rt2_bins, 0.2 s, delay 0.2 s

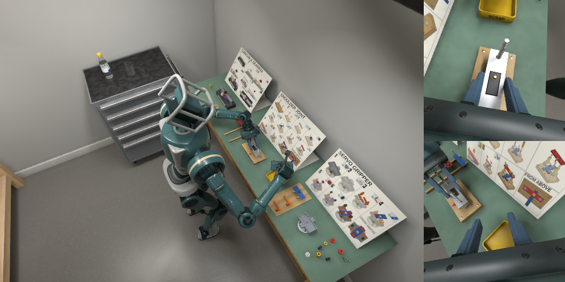R 468 -255 145, 35 62 -70, 87 -50 -1, 45. L 434 -51 66, 0 -62 -78, -100 0 0, 35. Base. Camera -142 -837 1427, 21 56 -80, 90 -43 -6

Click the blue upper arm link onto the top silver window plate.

0 128 128 128 128 128 128 151 128 128 129 128 128 128 151 128 128 128
